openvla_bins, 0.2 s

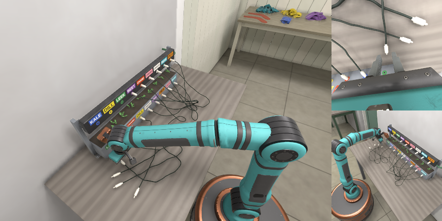R -222 240 845, -19 59 79, -51 62 -59, 29. Camera 833, -2 -69 -72

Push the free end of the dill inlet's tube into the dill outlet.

127 134 135 128 130 129 66
